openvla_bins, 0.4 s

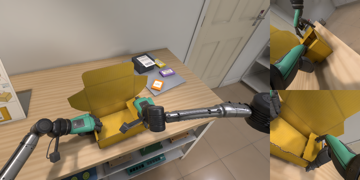R 28 110 636, 8 52 85, -36 -78 51, 96, tips 15 -13 123, 23 106 124, 7 105 125, -9 40 66, -21 39 59. L -180 189 631, 15 48 87, -91 40 -7, 3, tips 15 -40 122, 20 -58 124, 5 -58 124, -13 -59 121, -28 -61 109. Base. Camera 614, 3 -70 -72

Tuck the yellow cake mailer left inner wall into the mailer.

128 128 128 128 128 128 234 128 128 128 128 128 128 127 129 128 128 128 128 128 128 128 129 125 131 183 98 152 0 128 128 128 128 128 128 128 129 127 128 128 128 128 128 128 128 128 128
